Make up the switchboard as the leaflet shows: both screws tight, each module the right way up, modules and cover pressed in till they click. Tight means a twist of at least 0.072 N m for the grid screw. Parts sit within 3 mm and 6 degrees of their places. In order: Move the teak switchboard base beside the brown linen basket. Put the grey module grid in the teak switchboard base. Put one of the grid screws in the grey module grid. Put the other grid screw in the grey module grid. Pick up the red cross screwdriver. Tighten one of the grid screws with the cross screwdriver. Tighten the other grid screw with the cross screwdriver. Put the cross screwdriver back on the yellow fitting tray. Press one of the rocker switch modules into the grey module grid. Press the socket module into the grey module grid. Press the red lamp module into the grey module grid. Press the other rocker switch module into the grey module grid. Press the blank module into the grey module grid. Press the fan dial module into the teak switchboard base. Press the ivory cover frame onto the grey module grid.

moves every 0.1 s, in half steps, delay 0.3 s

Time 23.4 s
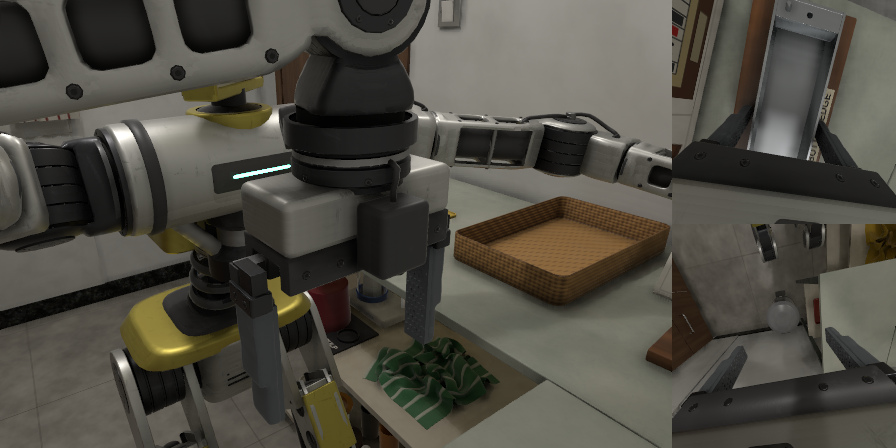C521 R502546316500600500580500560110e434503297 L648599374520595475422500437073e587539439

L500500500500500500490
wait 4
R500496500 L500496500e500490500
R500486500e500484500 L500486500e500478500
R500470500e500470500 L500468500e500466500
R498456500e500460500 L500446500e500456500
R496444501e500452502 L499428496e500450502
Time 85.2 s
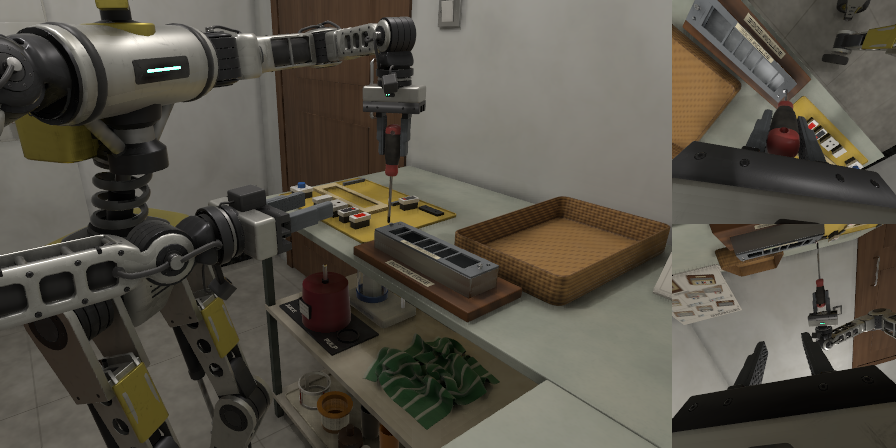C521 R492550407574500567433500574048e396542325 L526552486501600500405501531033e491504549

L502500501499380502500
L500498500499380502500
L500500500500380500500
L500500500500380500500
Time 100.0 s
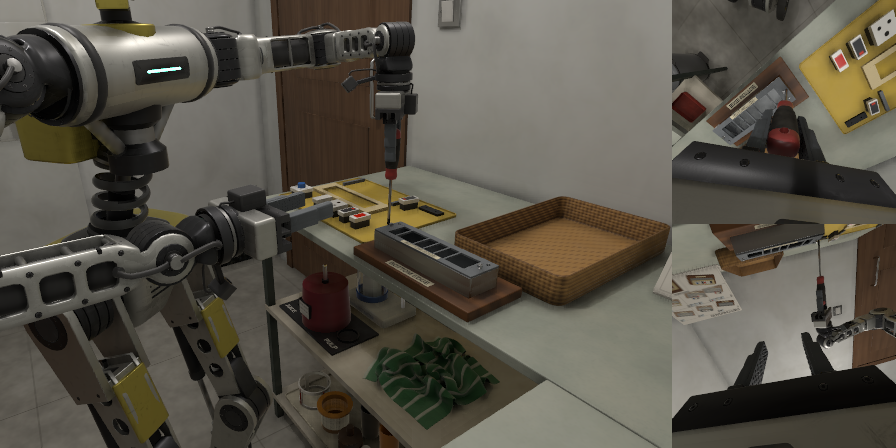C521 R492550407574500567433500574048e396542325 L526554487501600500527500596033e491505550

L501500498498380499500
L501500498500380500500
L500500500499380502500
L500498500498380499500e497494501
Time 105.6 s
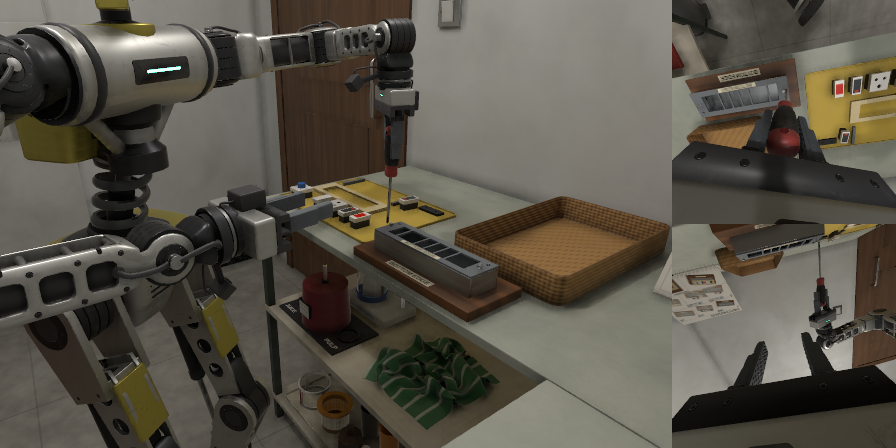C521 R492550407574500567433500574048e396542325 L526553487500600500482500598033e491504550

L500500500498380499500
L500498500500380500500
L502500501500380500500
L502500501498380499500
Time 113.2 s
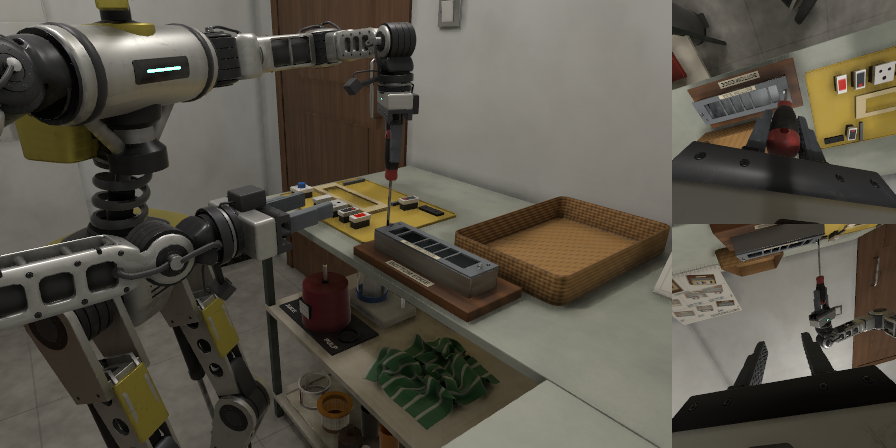C521 R492550407574500567433500574048e396542325 L526555486500600500493500600033e491504550

L502504501503566499500e501492498
L502502501503568499500
L501502503501568498500
L501502503501564498500
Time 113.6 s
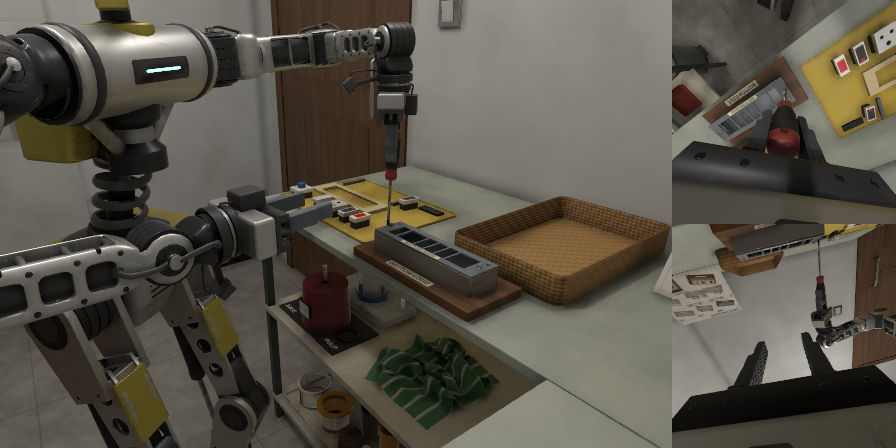C521 R492550407574500567433500574048e396542325 L526555486500600500527500596033e491505550

L502502501500540500500
hold
hold
L502502501501500498500
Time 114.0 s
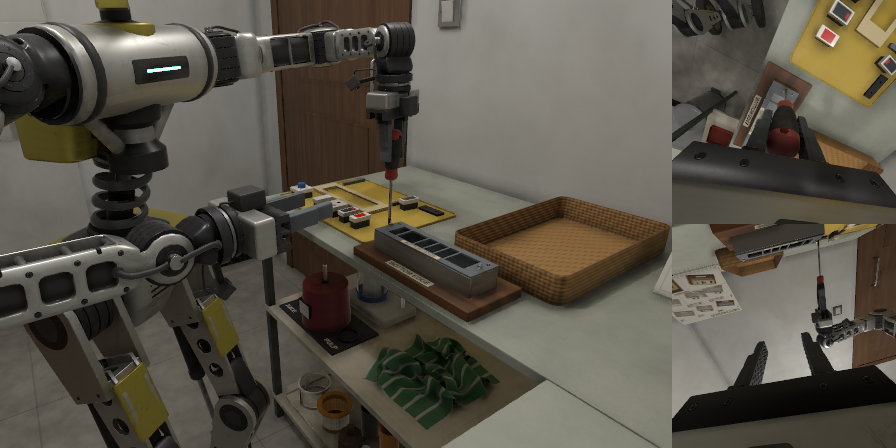C521 R492550407574500567433500574048e396542325 L526555487501600499568500573033e491504550

hold
L502502501501498498500
L502494501501488498500
L502488501501470498500
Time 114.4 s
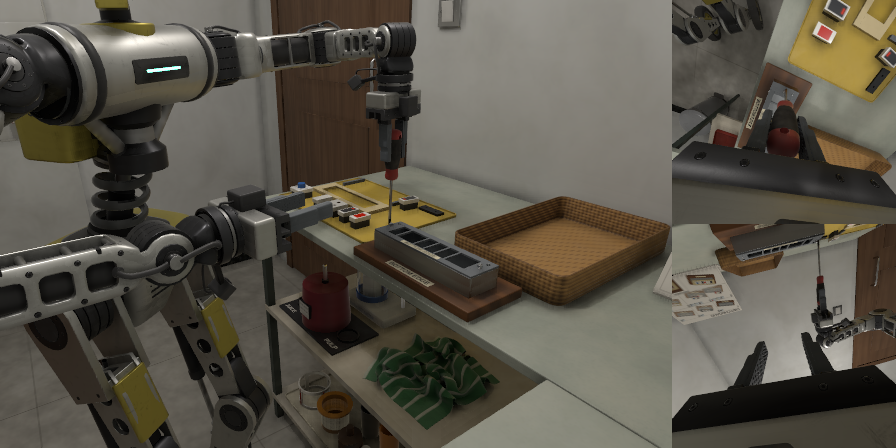C521 R492550407574500567433500574048e396542325 L526555487500600500571500571033e491504550

L500488500500432500500
L499494497499398502500
L501498498498384499500
L501500498498382499500
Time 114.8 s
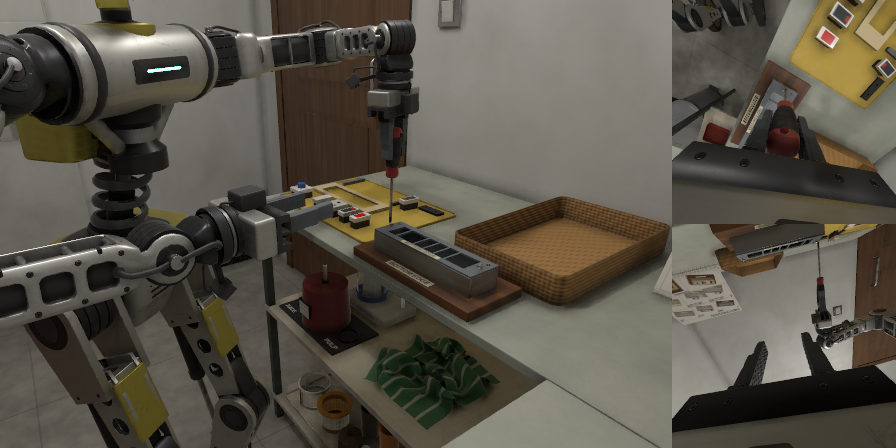C521 R492550407574500567433500574048e396542325 L526554487501600500558499582033e491504550

L498500499500380500500e501494498
L500500500499378502500
L501498498498380499500
L500500500498380499500
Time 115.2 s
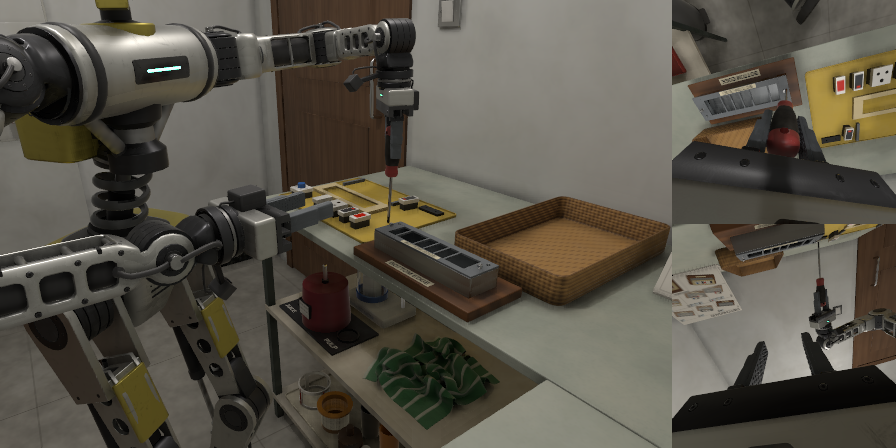C521 R492550407574500567433500574048e396542325 L526553487501600500476500597033e491504550

L500500500500380500500
L502498501500380500500e501494498
L503498499500380500500
L500500500498380499500
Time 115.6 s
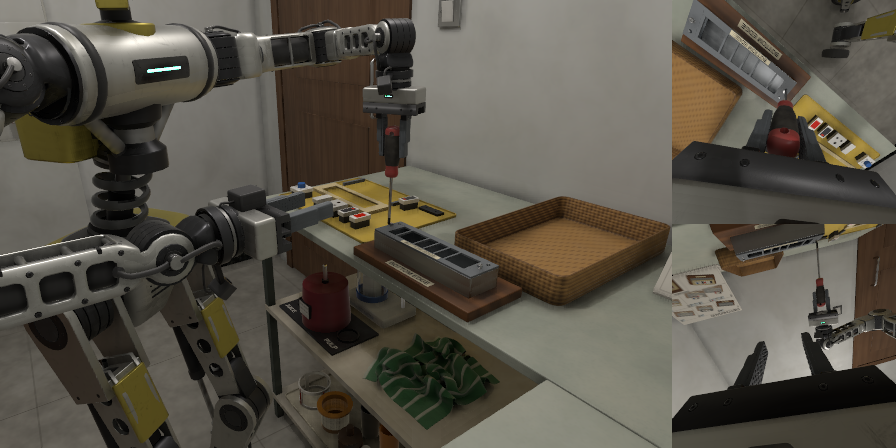C521 R492550407574500567433500574048e396542325 L526553486501600500409501541033e491504549

L500500500498380499500
L502500501500388500500
L502500501499428502500
Le497492503
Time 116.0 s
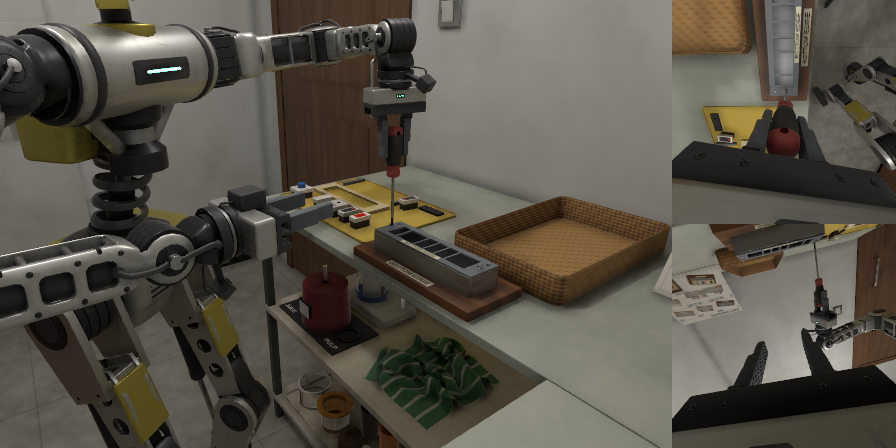C521 R492550407574500567433500574048e396542325 L526553486501600500411501455033e491503549

L499500502500496500500
L498498499
hold
L500500500
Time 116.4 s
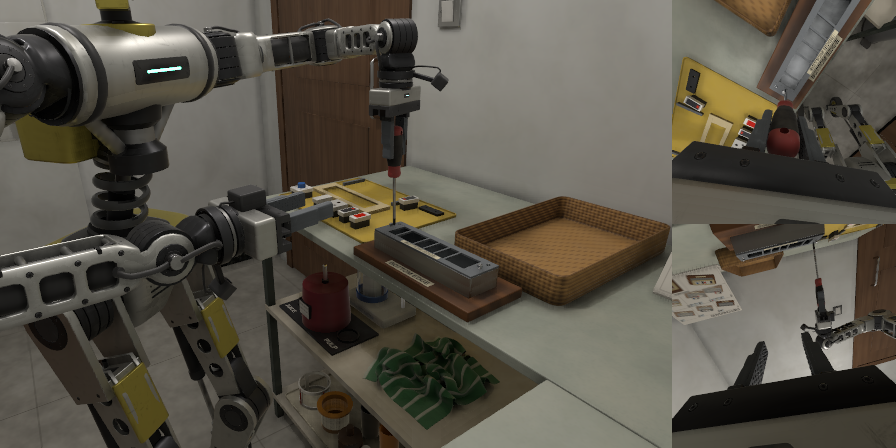C521 R492550407574500567433500574048e396542325 L527553487500600500438500422033e491503549

L500508500500504500500
L498514499500512500500
L498510499500536500500
L500504500500558500500
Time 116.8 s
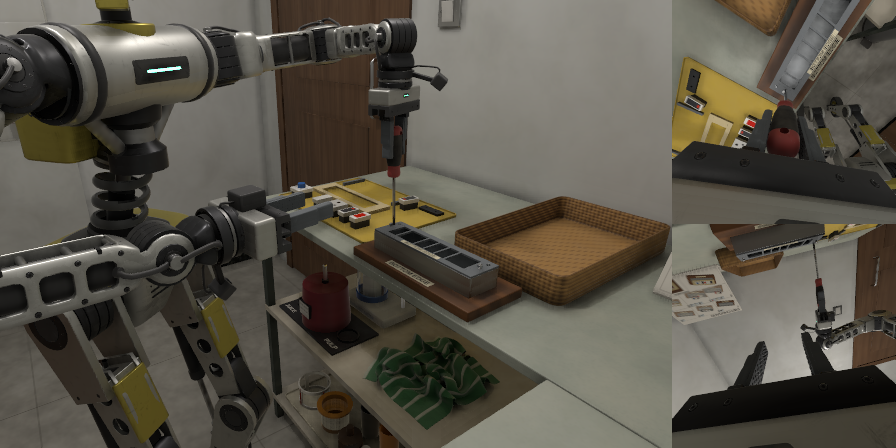C521 R492550407574500567433500574048e396542325 L527553486500600500438500422033e491502549

L500502500500570500500
L498502499500568500500
L498502499500552500500
L498502499499534502500
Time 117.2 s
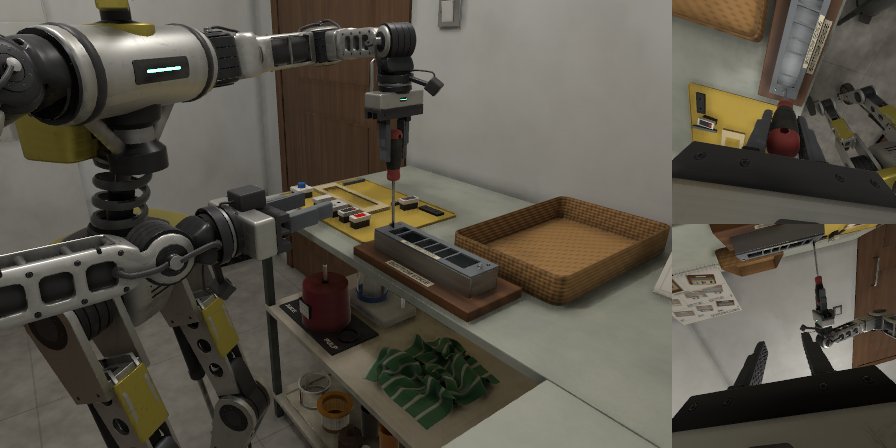C521 R492550407574500567433500574048e396542325 L527555486501600500417501445033e491503549

L500502500499524502500
L499502502499522502500
L499502502502524501500
L500502500502528501500
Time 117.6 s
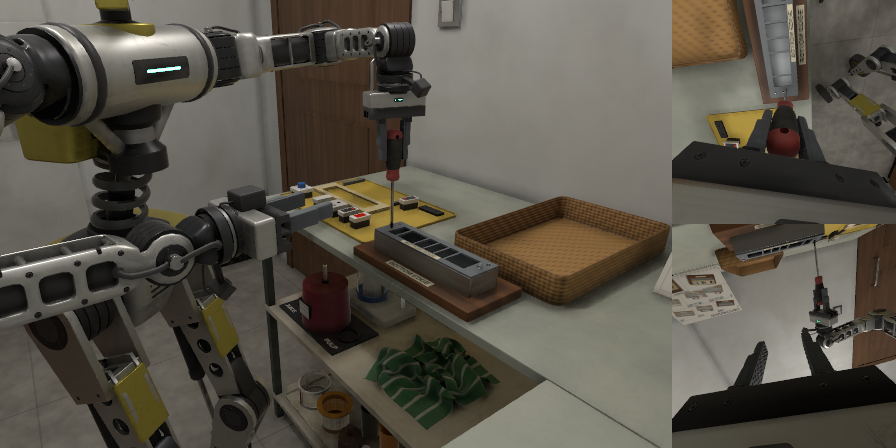C521 R492550407574500567433500574048e396542325 L526555486501600500403501477033e491504550

L500502500502544501500
L500502500500560500500
L498502499500568500500
L498502499502570501500e500494500
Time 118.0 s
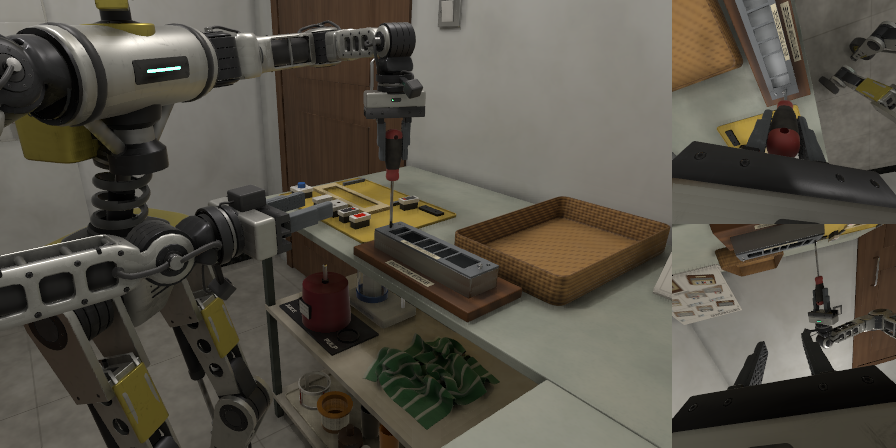C521 R492550407574500567433500574048e396542325 L526555486501600500400501498033e491504550

L500502500502572501500
L500502500502572501500
L499502502502572501500
L499502502502568501500
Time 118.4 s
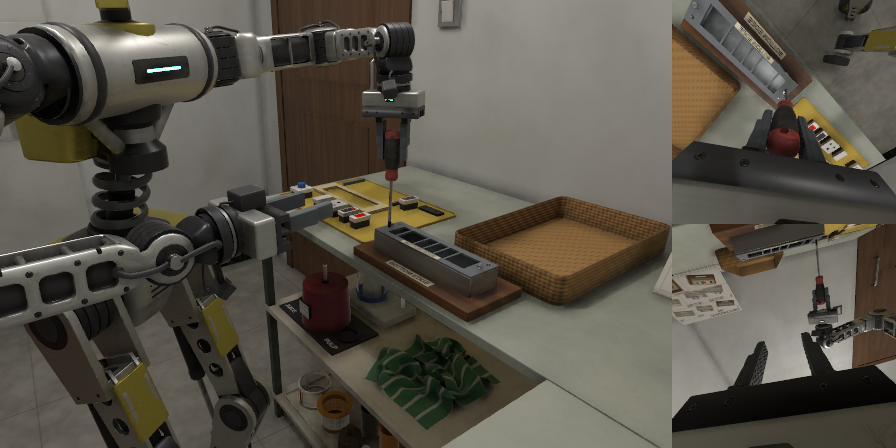C521 R492550407574500567433500574048e396542325 L526555486501600500412501547033e491504550

L499502502502550501500
L499502502500534500500
L499502502500526500500
L500502500502524501500
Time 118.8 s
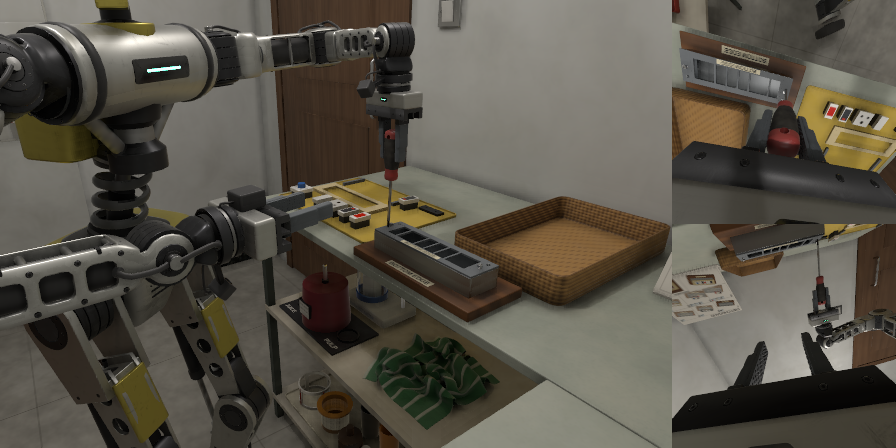C521 R492550407574500567433500574048e396542325 L526555486501600500442501581033e491504550

L500502500502522501500
L500502500502526501500
L499502502500542500500
L501502503500560500500
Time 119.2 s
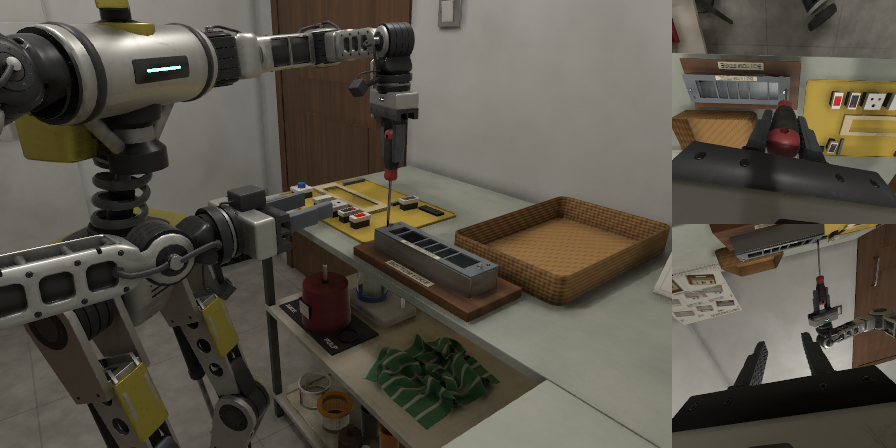C521 R492550407574500567433500574048e396542325 L526555486501600500464501593033e491504550

L502502501502570501500e501492498
L502502501502572501500
L500502500502572501500
L499502502501570498500
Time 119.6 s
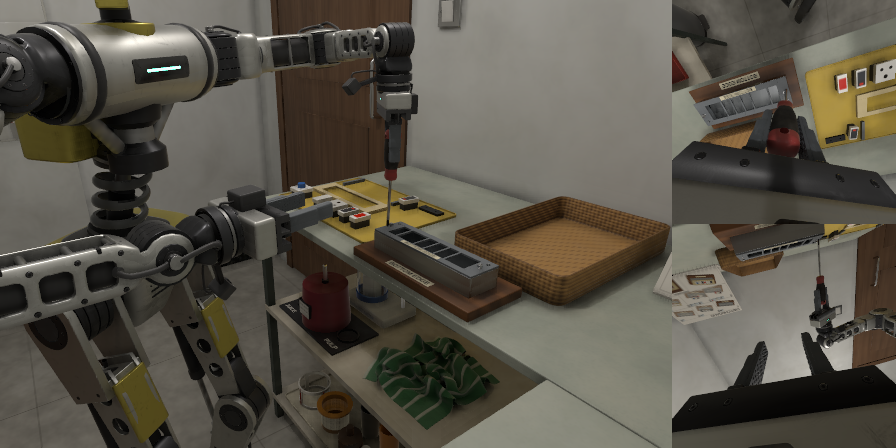C521 R492550407574500567433500574048e396542325 L526555486501600499499501600033e491504550

L501502503501570498500
L501502503503566499500
L502502501503542499500
hold
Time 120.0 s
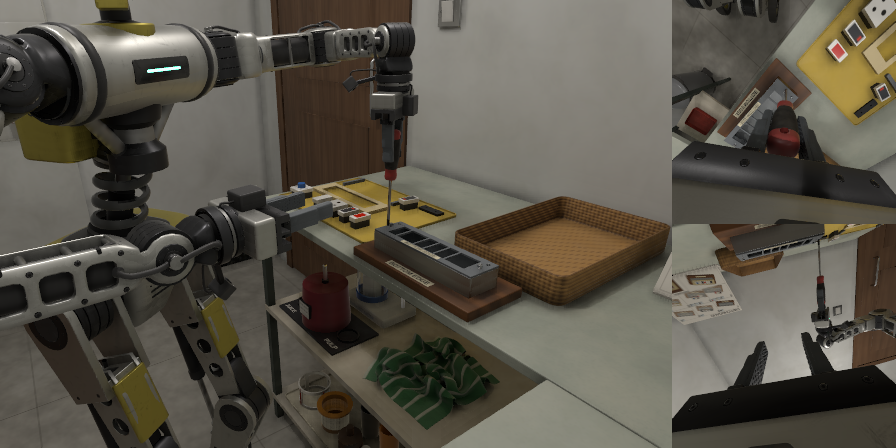C521 R492550407574500567433500574048e396542325 L526555486500600499544501590033e491504550

L502502501500502500500
hold
hold
L500494500501488498500
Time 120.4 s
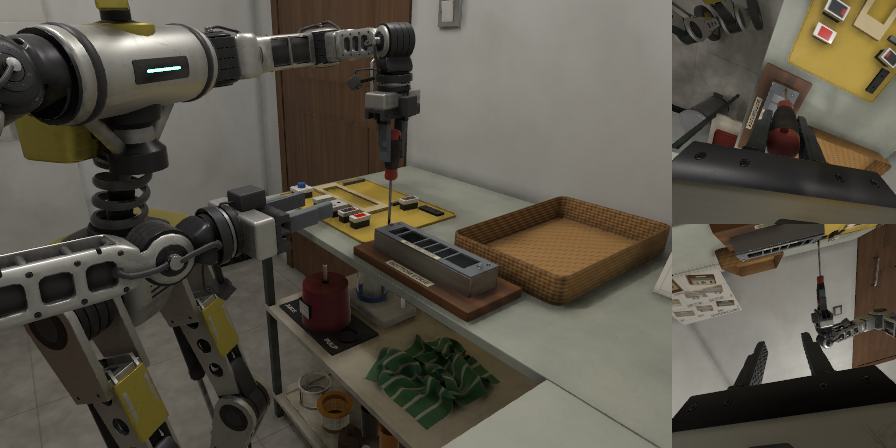C521 R492550407574500567433500574048e396542325 L526555487500600500570500571033e491504550

L500488500501470498500
L501488498500432500500
L501494498500398500500
L501498498498384499500e501496498
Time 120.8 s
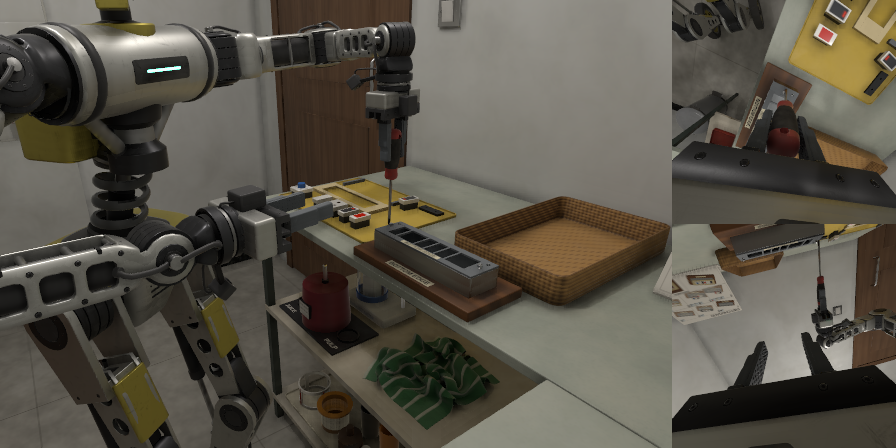C521 R492550407574500567433500574048e396542325 L526554487501600500566500575033e491504550

L500498500498380499500
L500498500498380499500
L500500500499380502500
L501500498499380502500e501492498
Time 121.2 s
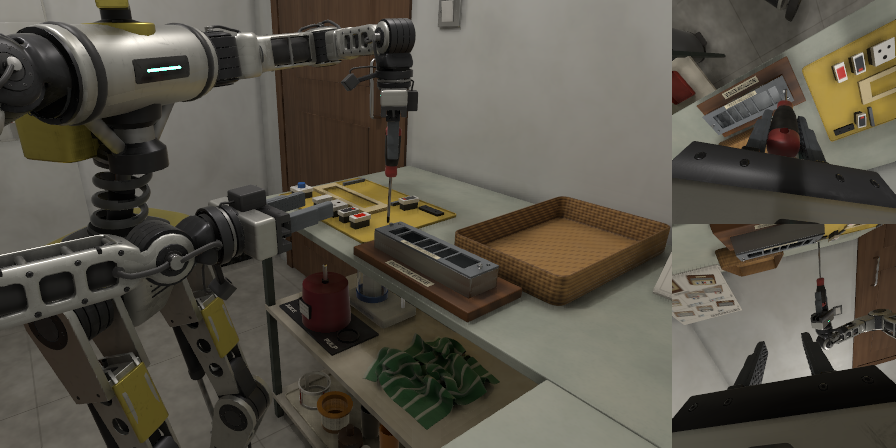C521 R492550407574500567433500574048e396542325 L526553486501600500498500600033e491504549

L501500498500380500500
L501498498499380497500
L500500500498380499500
L501500503500380500500
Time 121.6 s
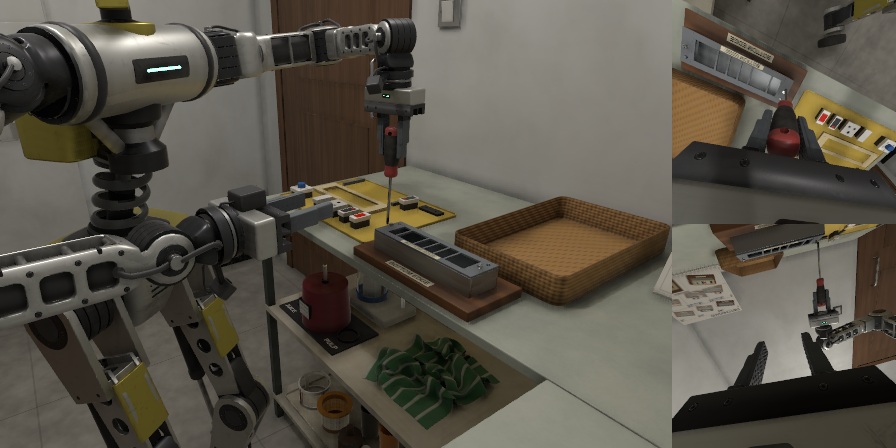C521 R492550407574500567433500574048e396542325 L526553486500600500421500561033e491503549

L502500501499380502500
L500500500500380500500e501494498
L500500500500388500500
L500498500498428499500
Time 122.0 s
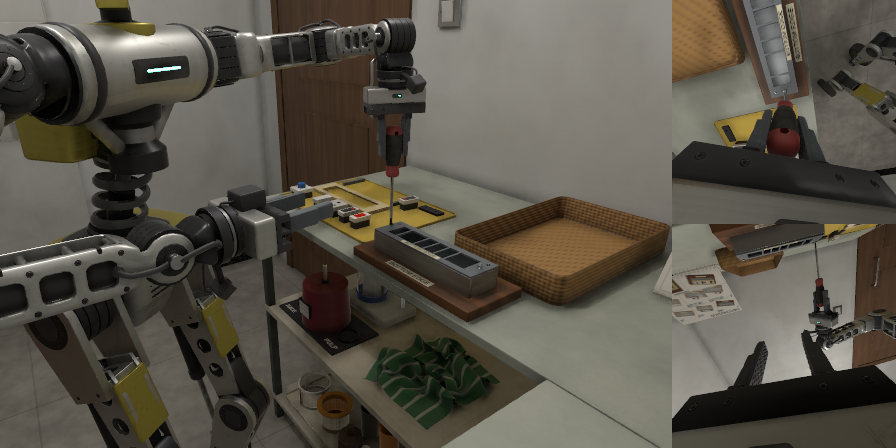C521 R492550407574500567433500574048e396542325 L526553486501600500403501476033e491503549

hold
L500500500500496500500
hold
L500502500
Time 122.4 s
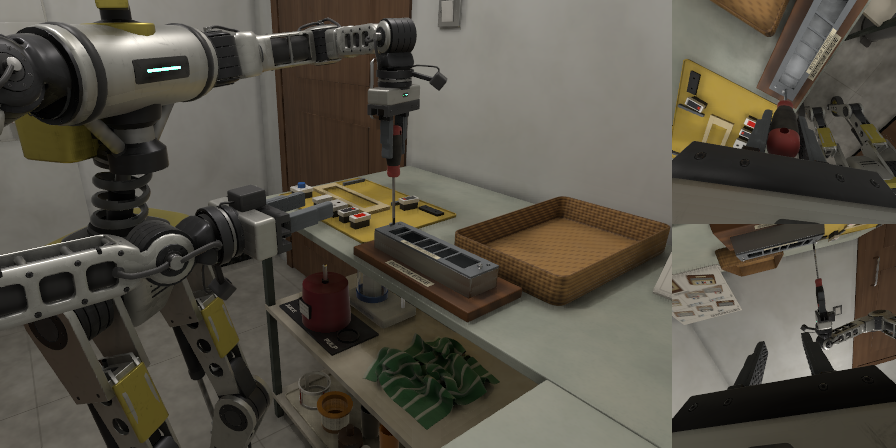C521 R492550407574500567433500574048e396542325 L526553486501600500438500422033e491503549

L499510502500504500500
L499516502500512500500
L499512502500536500500
L500504500500556500500
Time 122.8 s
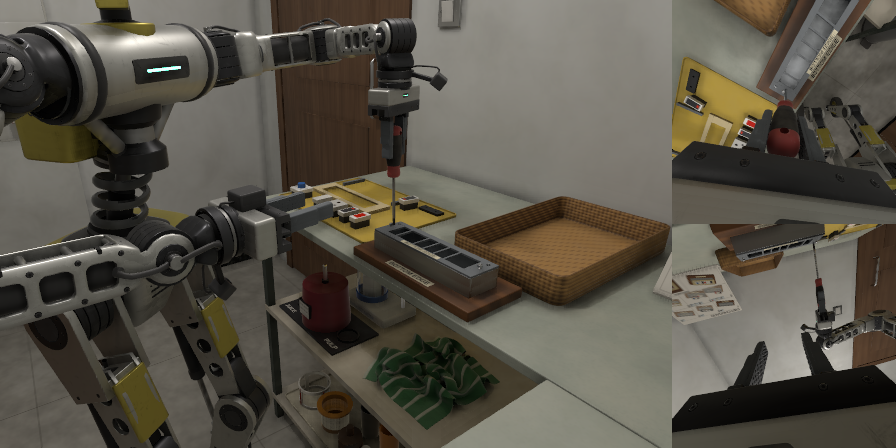C521 R492550407574500567433500574048e396542325 L526553486501600500438500422033e491503549

L500504500500550500500
L500504500500534500500
L498504499500526500500
L498504499501526503500
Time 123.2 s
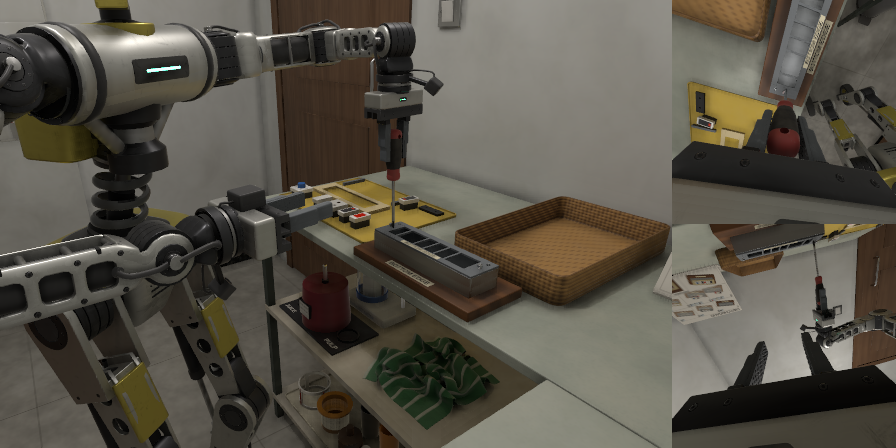C521 R492550407574500567433500574048e396542325 L526555487501600500418501442033e491503550

L498504499501526503500
L497504501499524502500
L497504501499524502500
L500504500501524503500
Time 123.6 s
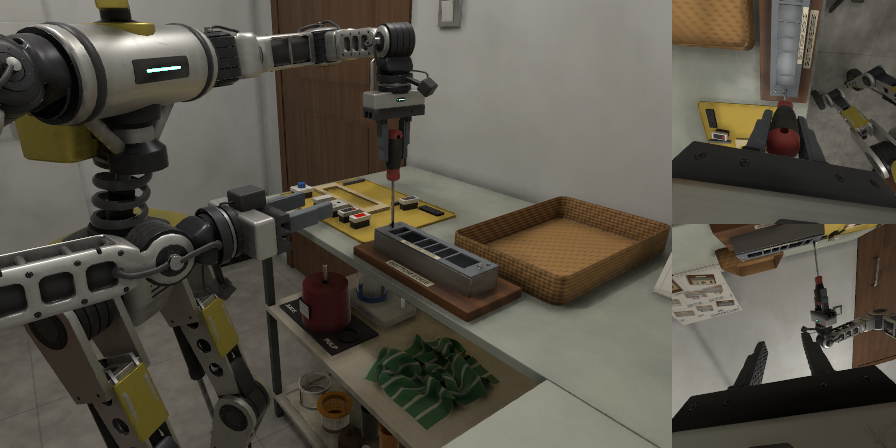C521 R492550407574500567433500574048e396542325 L527555486501600500408501460033e491504550

L500504500501524503500
L498504499500524500500
L497504501500524500500
L498504499501528503500
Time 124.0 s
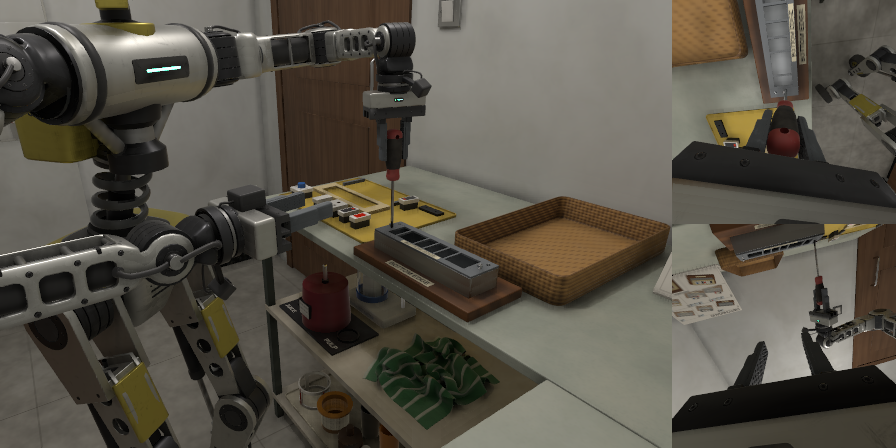C521 R492550407574500567433500574048e396542325 L527555486501600500403501476033e491504550

L500504500501544503500e500494500
L497504501501560503500
L497504501502552501500
L497504501502534501500
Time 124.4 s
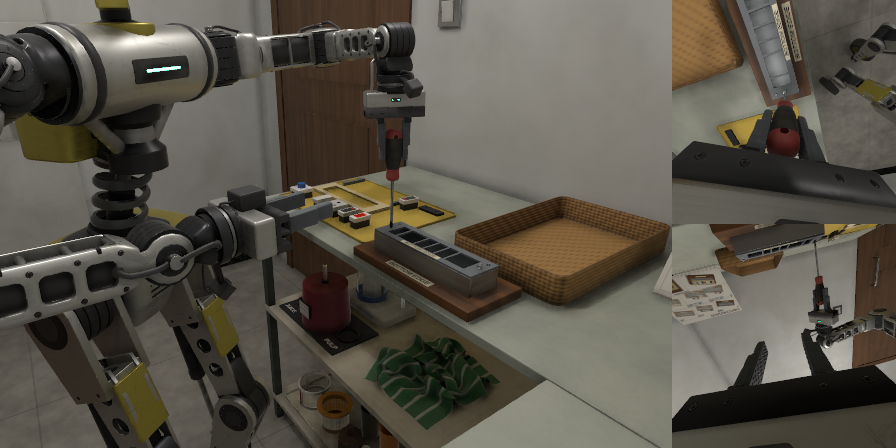C521 R492550407574500567433500574048e396542325 L526555486501600500400501497033e491504550

L499504502501526503500
L499504502501524503500
L497504501501524503500
L497504501502528501500
